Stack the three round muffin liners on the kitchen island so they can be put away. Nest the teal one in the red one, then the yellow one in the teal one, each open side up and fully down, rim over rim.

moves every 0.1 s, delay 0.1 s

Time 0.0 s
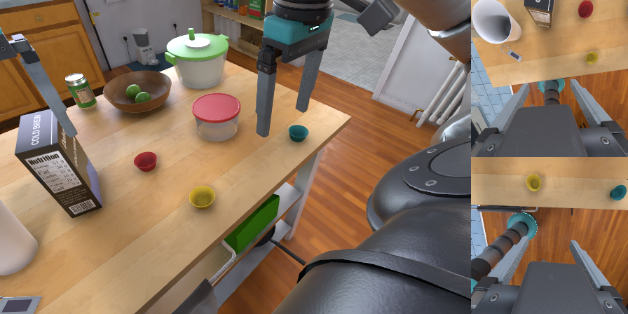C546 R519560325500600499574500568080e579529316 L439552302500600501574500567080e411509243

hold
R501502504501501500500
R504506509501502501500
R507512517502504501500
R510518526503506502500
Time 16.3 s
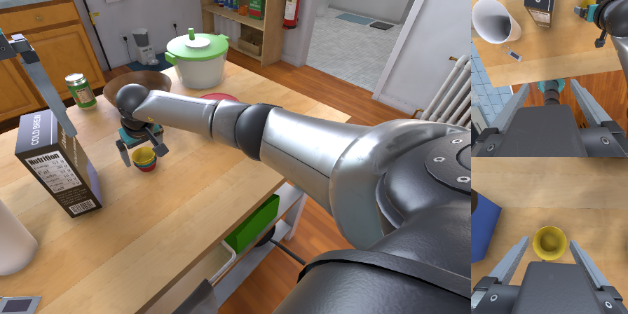C546 R438625367476593528575500566080e512561321 L439552302500600501574500567080e411509243

R501482499
R503471498
R505464495
R507460492
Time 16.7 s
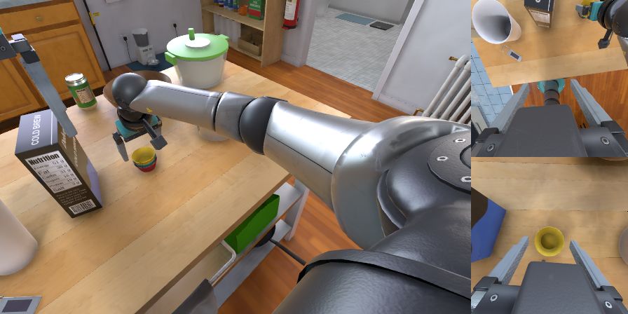C546 R438618367475593529575500566080e515559323 L439552302500600501574500567080e411509243

R509464490
R509470490
R507479492
R504486495
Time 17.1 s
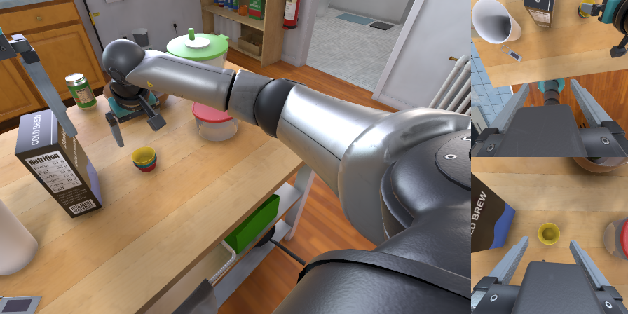C546 R442602363475593529575500566080e520554327 L439552302500600501574500567080e411509243

R502492497
hold
hold
hold
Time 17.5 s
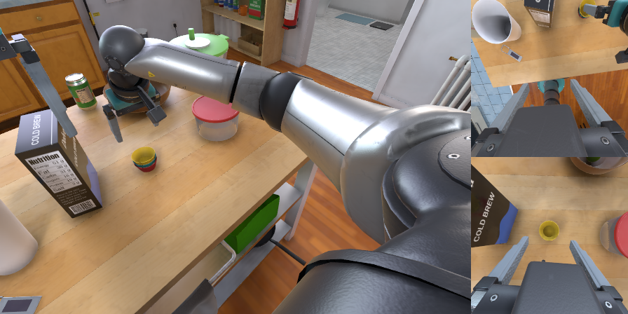C546 R443598362475593529575500566080e522552327 L439552302500600501574500567080e411509243

hold
hold
hold
hold
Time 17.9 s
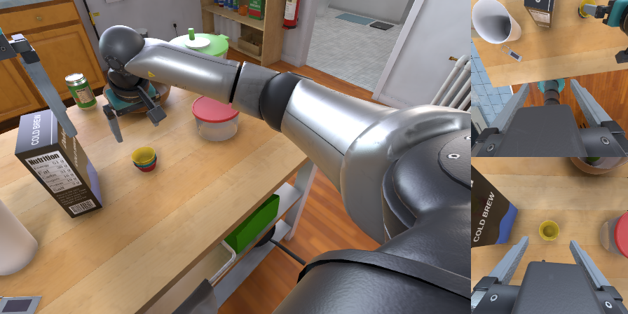C546 R443598362475593528575500566080e522552327 L439552302500600501574500567080e411509243

hold
hold
hold
hold
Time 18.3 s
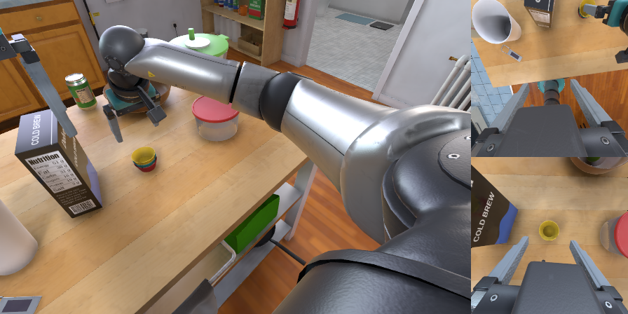C546 R443598362475593528575500566080e522552327 L439552302500600501574500567080e411509243

done
